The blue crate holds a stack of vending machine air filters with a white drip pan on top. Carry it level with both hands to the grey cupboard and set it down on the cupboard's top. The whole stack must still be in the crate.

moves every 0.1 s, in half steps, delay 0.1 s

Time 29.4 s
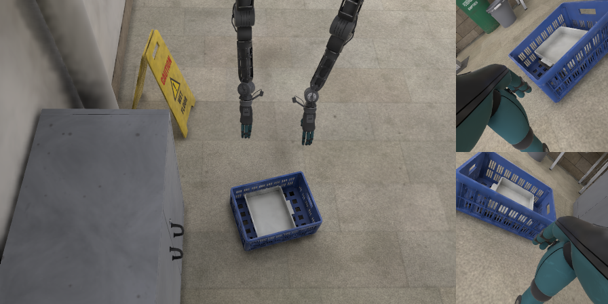C559 R538953564500600500501500400096t515488623i521606624m504606625r487607622e527832640 L611951555499600500499500600096t515512623i521394624m504394625r487393622e641830622

hold
B503500500
B510500500
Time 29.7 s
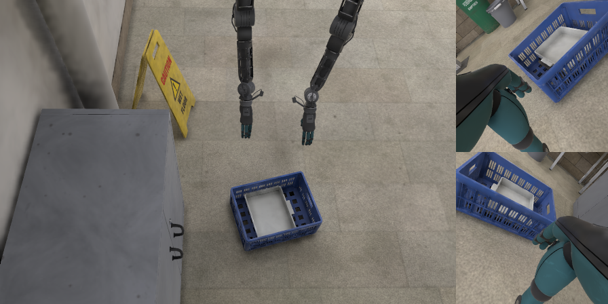C559 R538953564500600500501500400096t515488623i521606624m504606625r487607622e527832640 L611951555499600500499500600096t515512623i521394624m504394625r487393622e641829622

B520500500
B530500500
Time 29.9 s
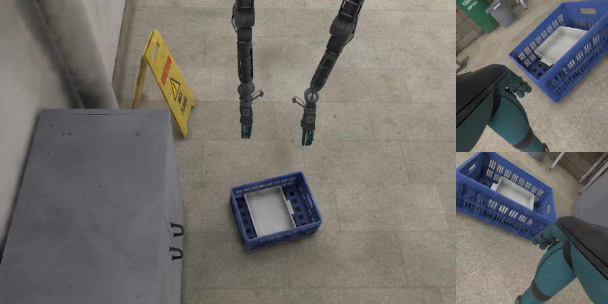C559 R538953563500600500501500400096t515488623i521606624m504606625r487607622e527832639 L611952553499600500499500600096t515512623i521394624m504394625r487393622e641830621

B539500500
B547500501
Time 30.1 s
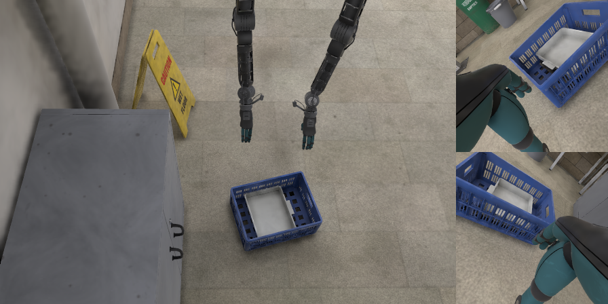C559 R538953555500600500501500400096t515488623i521606624m504606625r487607622e528832633 L611951546499600500499500600096t515512623i521394624m504394625r487393622e641830615

B554500501
B560500501
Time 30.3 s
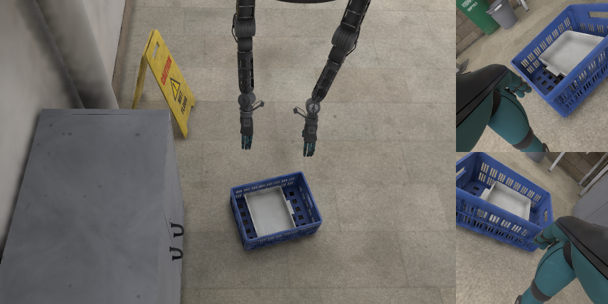C559 R539953541500600500501500400096t515488623i521606624m504606625r487607622e528832617 L611951532499600500499500600096t515512623i521394624m504394625r487393622e642830599

B565500500
B567500500
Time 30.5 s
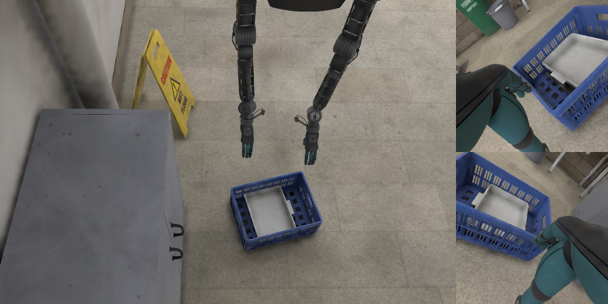C559 R539953531500600500501500400096t515488623i521606624m504606625r487607622e528832610 L611951522499600500499500600096t515512623i521394624m504394625r487393622e642830592

B568501500
B569501501
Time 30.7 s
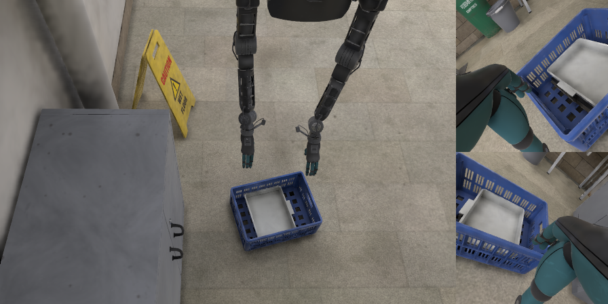C559 R539953512500600500501500400096t515488623i521606624m504606625r487607622e528832588 L612951502499600500499500600096t515512623i521394624m504394625r487393622e642830570

B567500501
B564499501
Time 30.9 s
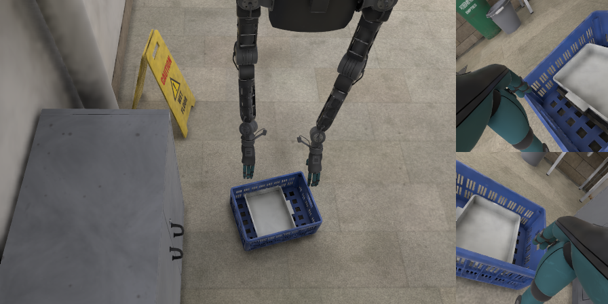C559 R540953497500600500501500400096t515488623i521606624m504606625r487607622e529832573 L613951488499600500498500600096t515512623i521394624m504394625r487393622e642830556

B559500500
B554500500
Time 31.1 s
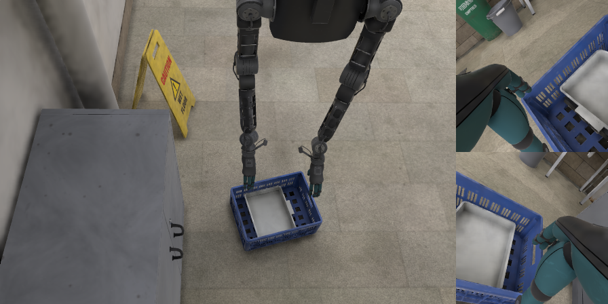C559 R540953486500600500501500400096t515488623i521606624m504606625r487607622e529832566 L612951477499600500498500600096t515512623i521394624m504394625r487393622e642830549

B547500500
B539500501
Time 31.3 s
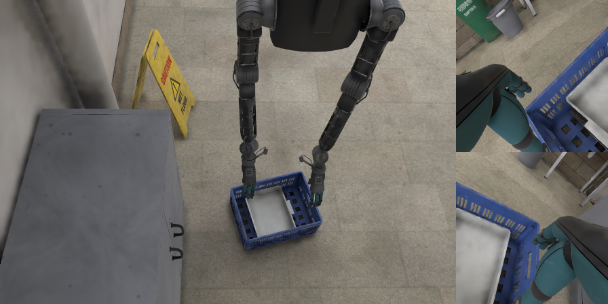C559 R540953473500600500501500400096t515488623i521606624m504606625r487607622e529832549 L613951463499600500498500600096t515512623i521394624m504394625r487393622e643829532

B529500500
B520500500
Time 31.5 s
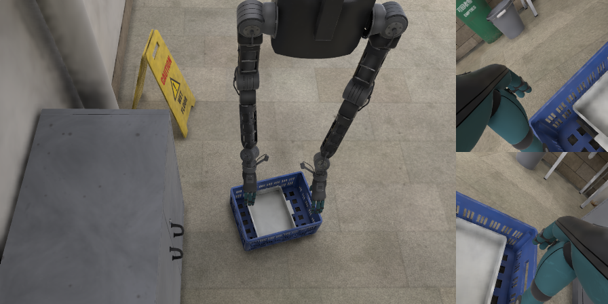C559 R540953465500600500501500400096t515488623i521606624m504606625r487607622e529832542 L613951456499600500498500600096t515512623i521394624m504394625r487393622e643829525

B510500500
hold
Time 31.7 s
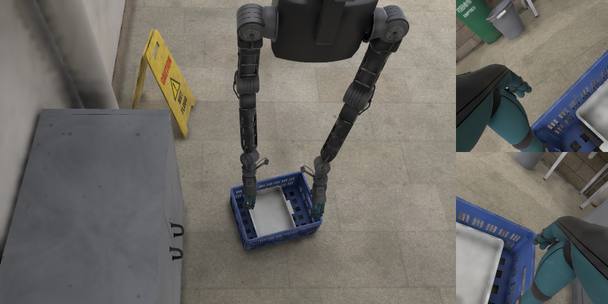C559 R540953463500600500501500400096t515488623i521606624m504606625r487607622e529832540 L613951454499600500498500600096t515512623i521394624m504394625r487393622e643829522

hold
hold
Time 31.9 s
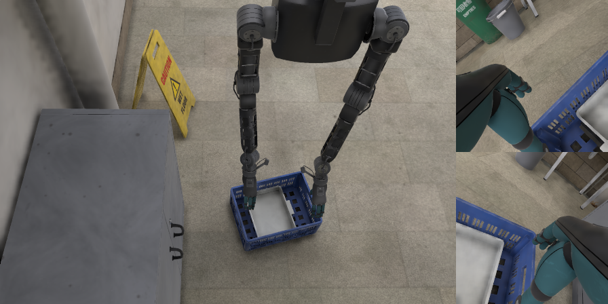C559 R541953464500600500501500400096t515488623i521606624m504606625r487607622e529832540 L613951454499600500498500600096t515512623i521394624m504394625r487393622e643829522

hold
hold
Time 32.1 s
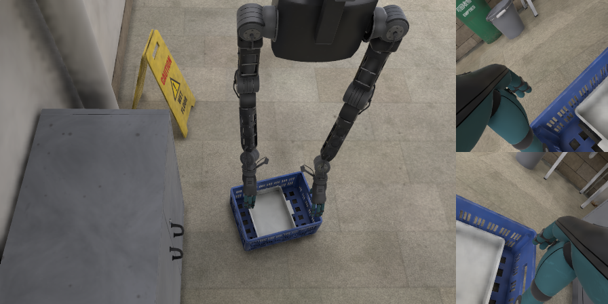C559 R540953464500600500501500400096t515488623i521606624m504606625r487607622e529832540 L613951455499600500498500600096t515512623i521394624m504394625r487393622e643830523

hold
hold
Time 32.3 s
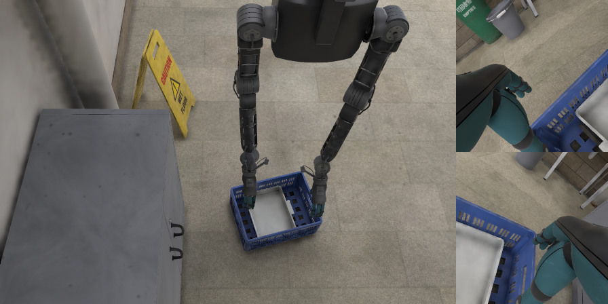C559 R540953464500600500501500400096t515488623i521606624m504606625r487607622e529832540 L613951455499600500498500600096t515512623i521394624m504394625r487393622e643830523

hold
hold
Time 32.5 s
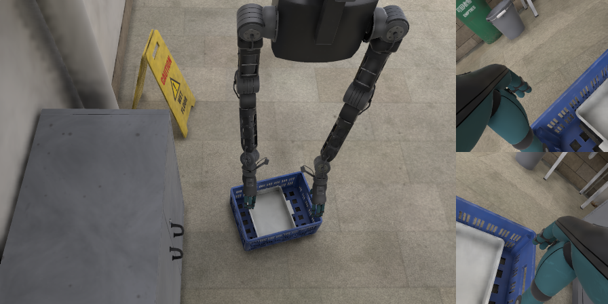C559 R540953464500600500501500400096t515488623i521606624m504606625r487607622e529832540 L613951455499600500498500600096t515512623i521394624m504394625r487393622e643830523

R498498498t500501500i500499500m500499500r500499500 L500498500t500499500i500501500m500501500r500501500
R495492493498494502500t500512501i500488501m500488500r500488500 L501494504500504498500t500489501i500512501m500512500r500512500
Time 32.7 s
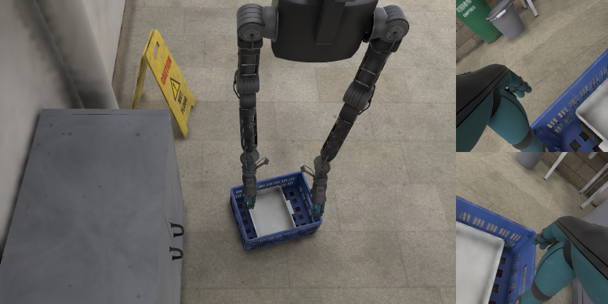C559 R540953464500600500501500400096t515488623i521605624m504606625r487606622e529832540 L613951455499600500498500600096t515512623i521395624m504394625r487393622e643830523

R493486495498486502500t500511501i500487501 L502488511499510496500i500513501
R493478497495480503500t500514501i500487501m500488500r500489500 L503480515499514494500t500485501i500513501m500512500r500512500
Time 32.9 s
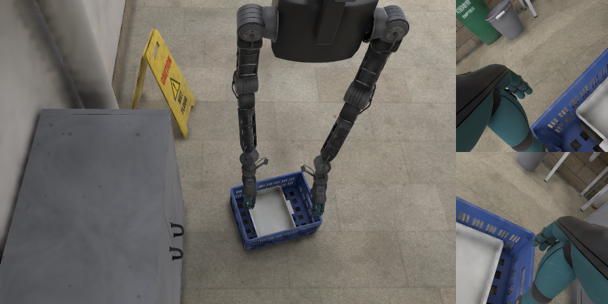C559 R540952463500600499504499400089t515495624i521598625m504600625r487600622e527832540 L613950455500600500500500600090t515506624i521402625m504400625r488400622e644830524

R491476496495476503500t500513500i500488500m500488500r500488500 L503476517499516494500t500487500i500512500m500512500r500512500
R491474492493470503500t500513500i500489500m500488500r500488500 L505474517500520492500t500487500i500511500m500512500r500512500
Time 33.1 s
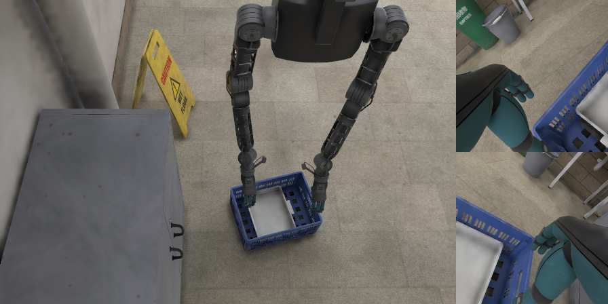C559 R539949462498600497515497401071t515504625i521589626m504591625r488592622e517831542 L614947457503600499507500600071t515496625i521411626m504409625r488409622e649831531

R490472488493464505500t500512500i500490500m500488500r500488500 L505474515498524489500t500488500i500510500m500512500r500512500
R490472488493464505500t500504500i500499500m500499500r500494500 L501474515498526489500t500496500i500501500m500501500r500506500
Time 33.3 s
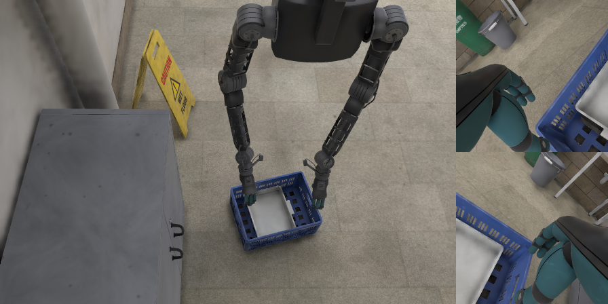C559 R538947462497600494524495403058t515510624i521583626m504585625r488585622e513831541 L614945459506600499514500599059t515490624i521417626m504415625r488415622e651832534

R488474489493464505500t501513498i500494499m500497499r500495500 L501476515498526491500t501487499i500506500m500503500r500505500
R489478494493464505500t500501500i500498500m500499500 L503478515500526492500t500499500i500502500
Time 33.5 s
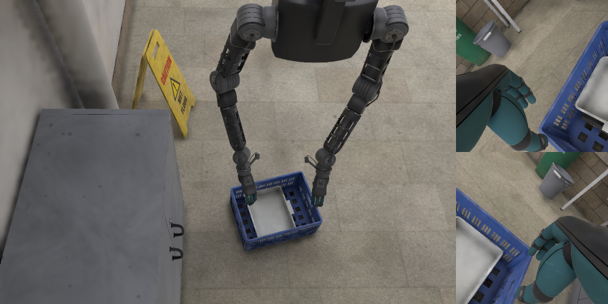C559 R537943460496600491537493407053t515514624i521581626m504583625r488581622e505829540 L614942460510599497523501597053t515486624i521419626m504418625r488419622e655832537

R491478494493462505500t501511499i500491499m500493499 L505478515500524490500t500488498i500509499m500507499
R491478492493464505500t499496500i500499500m500497500 L503478515498524489500t499503500i500501500m500503500
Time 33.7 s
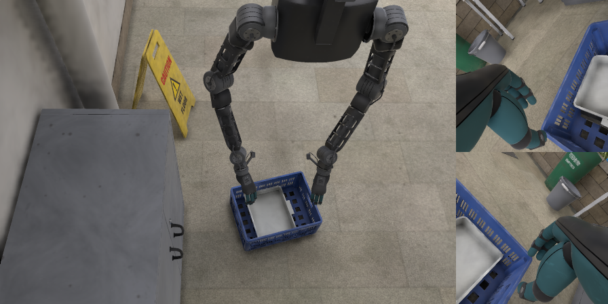C559 R535940459495599487553492416044t516519624i521577625m504580625r488579622e496826536 L615939462514599495535500594044t515481624i521423626m504421625r488421622e662831539

R490478490491464504500t499497500i500501500m500498500 L501480515498526489500i500499500
R489480494493464507500 L503482515500526490500
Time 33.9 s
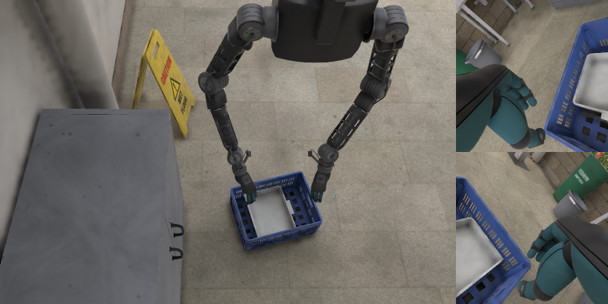C559 R534938458495599484561490421041t515520624i521575625m504578625r488578622e494825535 L615937464516598493541499591041t515479624i521425625m504422625r488422622e664831539

R491480494493464505500 L506480513500524492500
R491480492493464505500 L504480513498524491500
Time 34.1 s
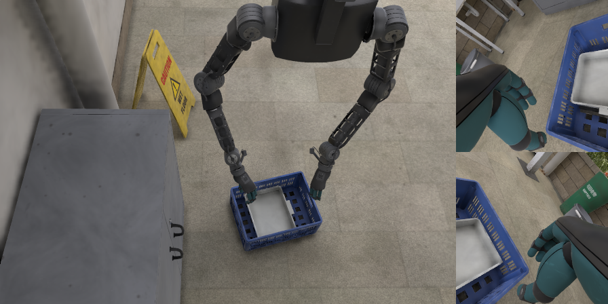C559 R533936457495598479574490433046t515516624i521578625m504578625r488578622e488821531 L616935466520598491552497586046t515483624i521422626m504422625r488422622e671829539

R491480492493464505500 L502480513498524489500
R489478492493464505500 L504482513500526490500
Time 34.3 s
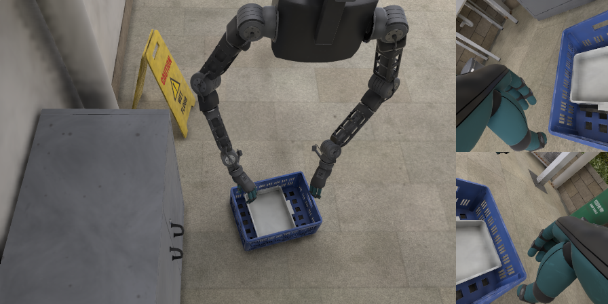C559 R532933456496597476582490444047t515516624i521578625m504578625r488578622e485819528 L616933467523597488559496581046t515483624i521422626m504422625r488422622e674828539

R489478492493464507500 L504480513500526490500
R489480492493464507500 L506480513498524489500
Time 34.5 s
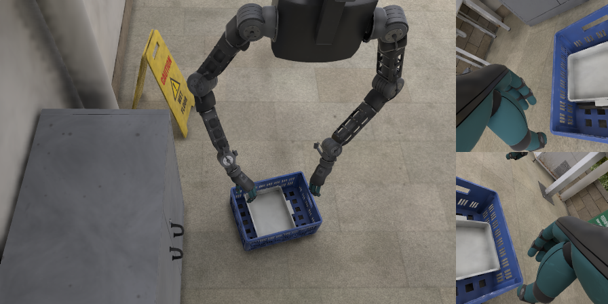C559 R531931455497596473589490456047t515516624i521578625m504578625r488578622e481817526 L617930468525596485567494574046t515483624i521422626m504422625r488422622e678827537

R491480492493464505500 L503480515498524489500
R489478494493464505500 L503480515500524490500
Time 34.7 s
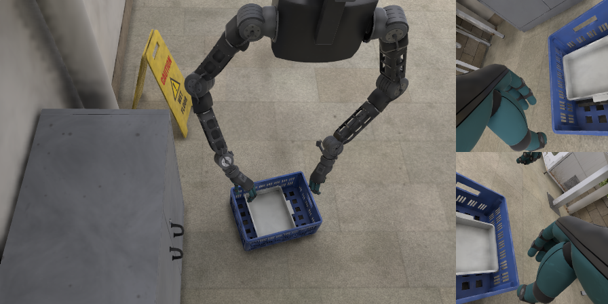C559 R530929454499595470595491469047t515516624i521578625m504578625r488578622e479815523 L617928470528594482573492568046t515483624i521422626m504422625r488422622e681826537

R489476492493464505500e485484485 L504480513500524492500
R489476492493462505500 L504478513500526492500
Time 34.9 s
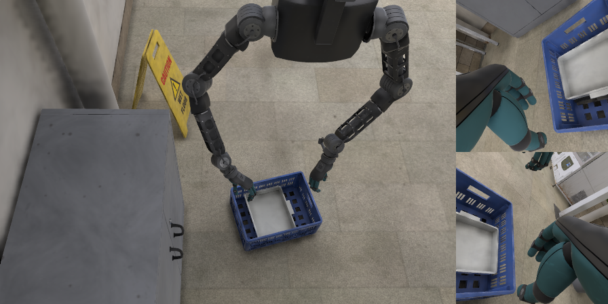C559 R529926454501594467598492483047t515516624i521578625m504578625r488578622e477813521 L618926471529593479578489561046t515483624i521422625m504422625r488422622e685824535

R489476492493464505500 L503476515498526489500
R489474492493464507500 L503476515498524489500e531482477
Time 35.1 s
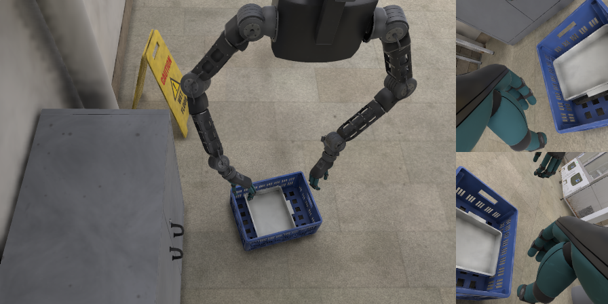C559 R528924453504594465600494497047t515516624i521578625m504578625r488578622e476811519 L618923473530592475584487553046t515483624i521422626m504422625r488422622e688823534

R488472489493464507500 L503474515500524490500e531482477
R490474490493468505500 L504474513500522492500e528482483
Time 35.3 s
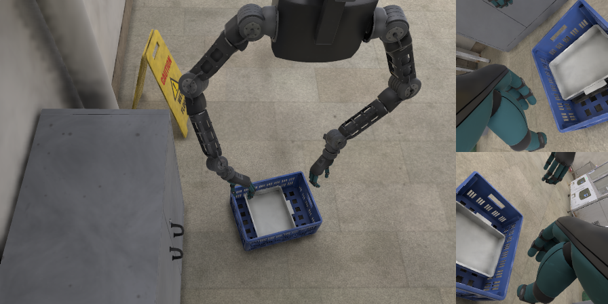C559 R527921452506593463600497507047t515516624i521578625m504578625r488578622e475810518 L618921474531591473587484548046t515483624i521422626m504422625r488422622e690822532

R491476492495474503500 L504476513500518492500
R494480497498480502500 L504482511499514494500
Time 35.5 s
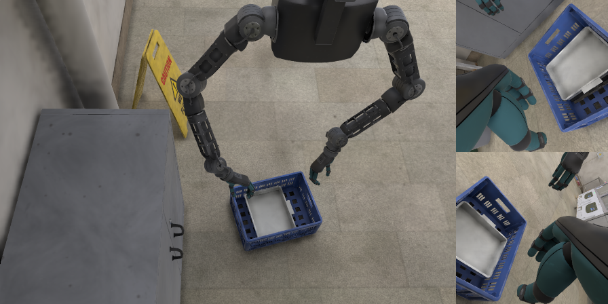C559 R526918450509592461598499518047t515516624i521578625m504578625r488578622e473808516 L619918475532590470590482541046t515483624i521422626m504422625r488422622e693820530

R494484497498486502500 L503486507499510496500
R496490497498492502500 L501492504
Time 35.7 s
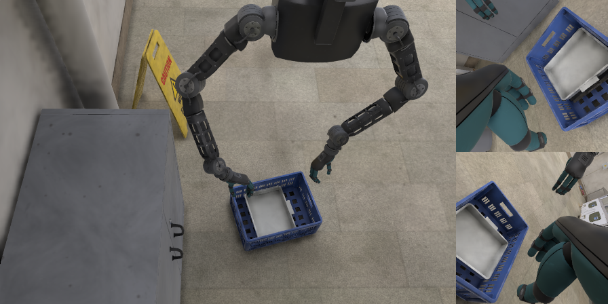C559 R526916450511592461597499525047t515516624i521578625m504578625r488578622e472806515 L619916476532589468591480536046t515483624i521422626m504422625r488422622e695818529

hold
hold
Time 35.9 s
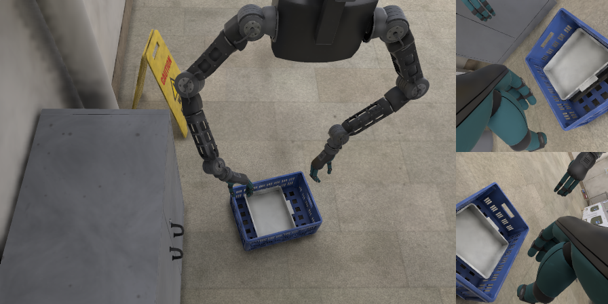C559 R526915450511591461596500527047t515516624i521578625m504578625r488578622e472805515 L619916476532589468591480535046t515483624i521422626m504422625r488422622e696818529

hold
R500504500 L500502500
R500510500e500510500 L500510500e500510498
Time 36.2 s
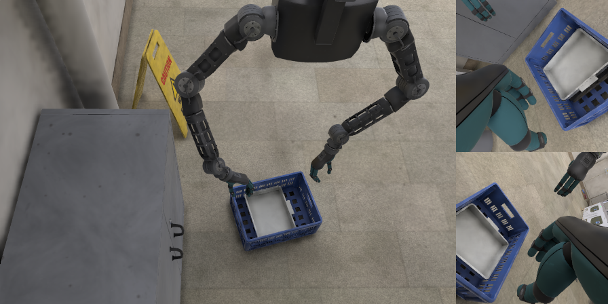C559 R526916450511591461596500527047t515516624i521578625m504578625r488578622e472805515 L619916476532589468591480535046t515483624i521422625m504422625r488422622e696818529

R500520500e498520500 L500520500e500522498
R500530500e498532500 L500530500e502532498
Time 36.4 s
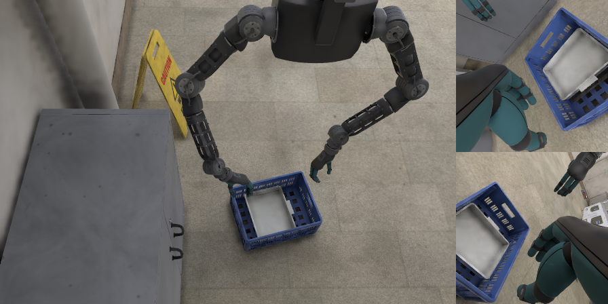C559 R526918450511591461596500527047t515516624i521578625m504578625r488578622e472808515 L619918476532589468591480536046t515483624i521422625m504422625r488422622e696820529

R500540500e500540500 L500540500e500540500
R500550500e504548499 L500550500e496546501
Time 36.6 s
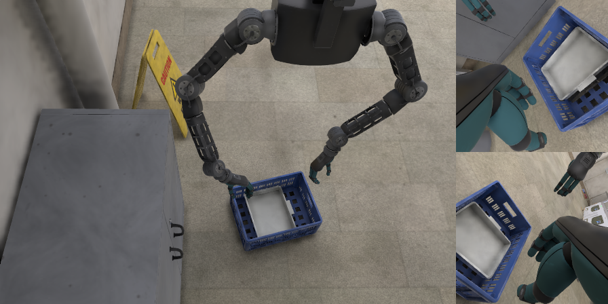C559 R526921450511591461596500527047t515516624i521578625m504578625r488578622e472810515 L619921476532589468591480536046t515483624i521422626m504422625r488422622e696822529

R500554500e508550500 L500554500e494548501
R500548500e504546501 L500548500e496544499
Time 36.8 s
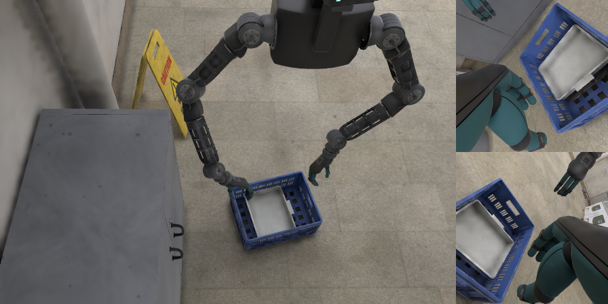C559 R526928450511591461596500527047t515516624i521578625m504578625r488578622e473818514 L619928476532589468591480536046t515483624i521422626m504422625r488422622e695829529

R500542500e500542500 L500542500e500542500
R500540500e498540500 L500540500e500542500
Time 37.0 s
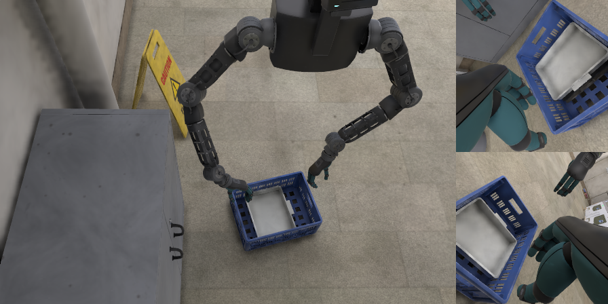C559 R526933450511591461596500527047t515516624i521578625m504578625r488578622e473822514 L619933476532589468591480536046t515483624i521422626m504422625r488422622e695834529

R500542500e500542500 L500542500e500542500
R500544500e502542500 L500542500e500542500
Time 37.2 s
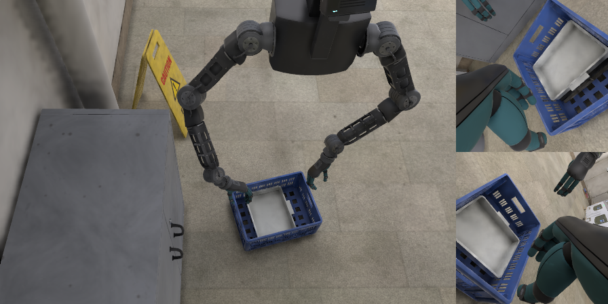C559 R526937450511591461596500527047t515516624i521578625m504578625r488578622e473827514 L619938476532589468591480536046t515483624i521422626m504422625r488422622e695838529

R500542500e500542500 L500540500e500540500
R500540500e500540500 L500540500e500540500
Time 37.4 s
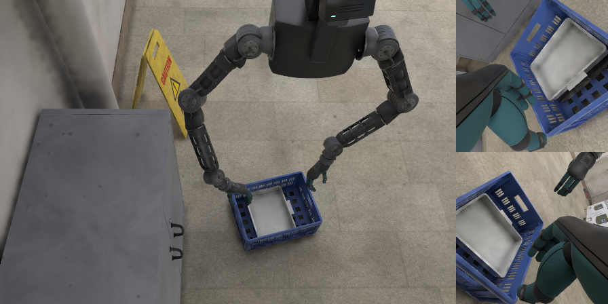C559 R526941450511591461596500527047t515516624i521578625m504578625r488578622e473829514 L619941476532589468591480536046t515483624i521422625m504422625r488422622e695841529

R500538500e498538502 L500538500e500540500
R500540500e498540500 L500540500e500540500
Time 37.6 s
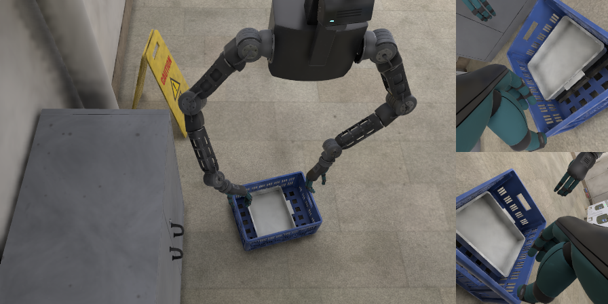C559 R526946450511591461596500527047t515516624i521578625m504578625r488578622e473836514 L619946476532589468591480536046t515483624i521422625m504422625r488422622e695847529

R500540500e500540500 L500542500e500542500
R500540500e500540500 L500540500e500540500
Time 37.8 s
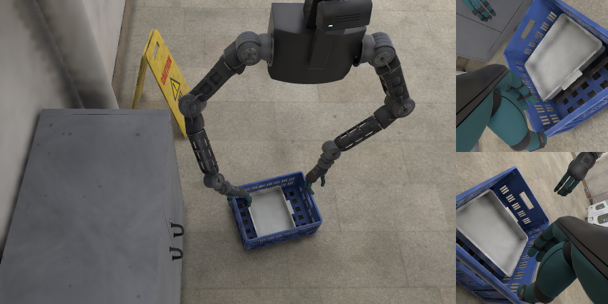C559 R526950450511591461596500527047t515516624i521578625m504578625r488578622e473838514 L619950476532589468591480536046t515483624i521422626m504422625r488422622e695849529

R500538500e498540502 L500538500e502540500
R500542500e500542500 L500542500e500542500
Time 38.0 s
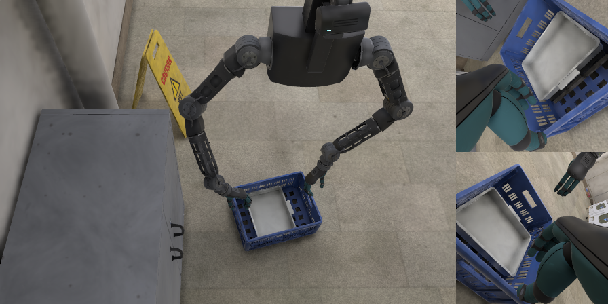C559 R526955450511591461596500527047t515516624i521578625m504578625r488578622e473844514 L619955476532589468591480536046t515483624i521422626m504422625r488422622e695856529

R500540500e498540500 L500540500e500542500
R500540500e498540500 L500540500e502540500
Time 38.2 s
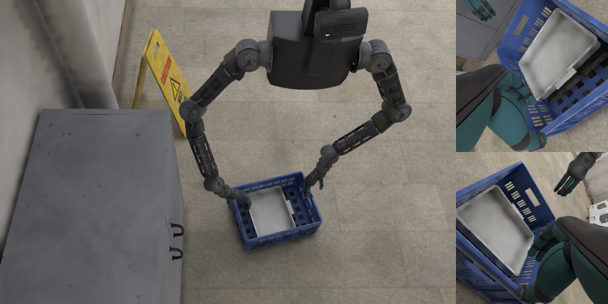C559 R526959450511591461596500527047t515516624i521578625m504578625r488578622e473847514 L619959476532589468591480536046t515483624i521422626m504422625r488422622e695858529

R500538500e498540502 L500538500e502540498
R500532500e494536501 L500532500e504538499
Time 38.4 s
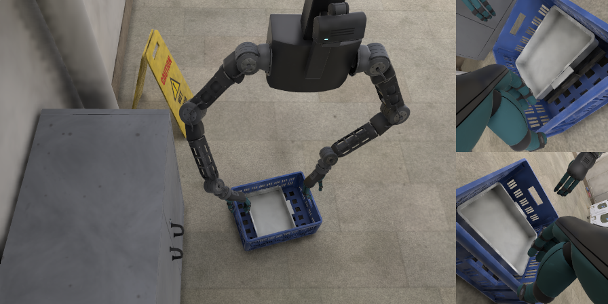C559 R526963450511591461596500527047t515516624i521578625m504578625r488578622e473851514 L619963476532589468591480536046t515483624i521422626m504422625r488422622e695863529

R500522500e492524500 L500522500e506528499
R498510500e496512501 Le504514501
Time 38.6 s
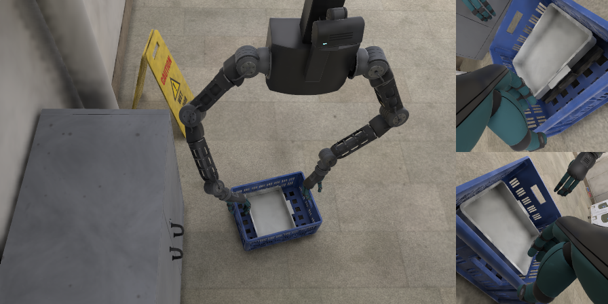C559 R526966450511591461596500527047t515516624i521578625m504578625r488578622e472856515 L619967476532589468591480536046t515483624i521422625m504422625r488422622e696868529

hold
R500502500
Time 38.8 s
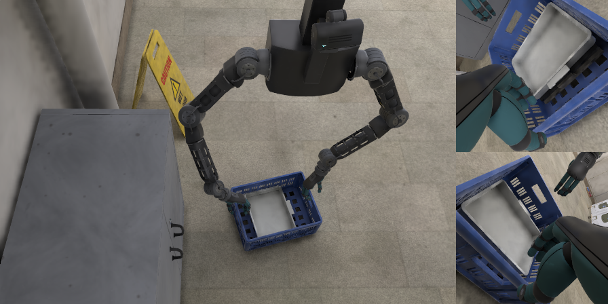C559 R525966450511591461596500527047t515516624i521578625m504578625r488578622e471856515 L619966476532589468591480536046t515483624i521422625m504422625r488422622e696869529

hold
L500502500
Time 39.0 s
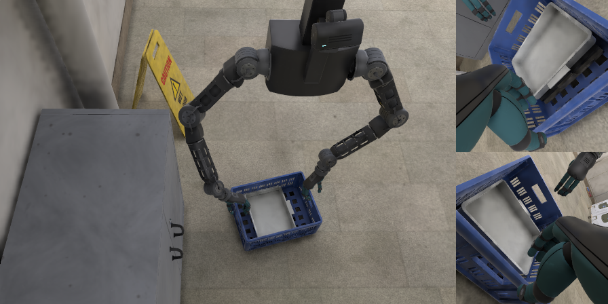C559 R525967450511591461596500527047t515516624i521578625m504578625r488578622e472856515 L619967476532589468591480536046t515483624i521422626m504422625r488422622e696869529

Rt500502500i500498500m500498500r500497500 Lt500498500i500503500m500503500r500502500
R504514503t500504500i500495500m500496500r500495500 L502514502t500495500i500505500m500505500r500505500
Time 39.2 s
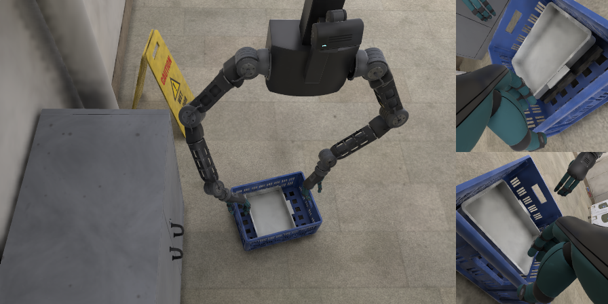C559 R526967450511591461596500527046t515516624i521577625m504577625r488578622e472857515 L619967476532589468591480536046t515483624i521423626m504422625r488422622e696869529

R507534507t500504500m500496500r500495500 L507534507i500505500m500505500r500505500
R509548508t500504500i500495500m500496500r500495500 L508550510502502500500t500496500i500505500m500505500r500505500
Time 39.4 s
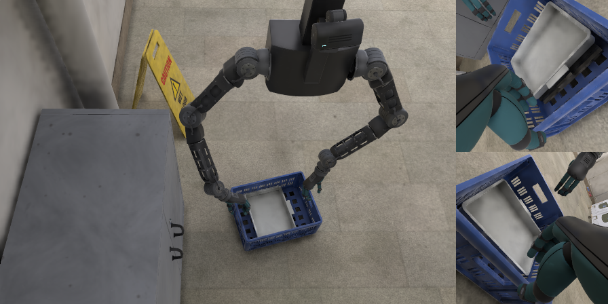C559 R526970450511591461596500527040t515519624i521574625m504575625r488574622e474859515 L620970477532589468591480536039t515480624i521427625m504426625r488426622e695870530

R507554507t500503500i500495500m500496500r500495500 L507556507t500497500i500505500m500505500r500505500
R504552503t500503500i500495500m500496500r500495500 L504552503t500497500i500505500m500505500r500505500
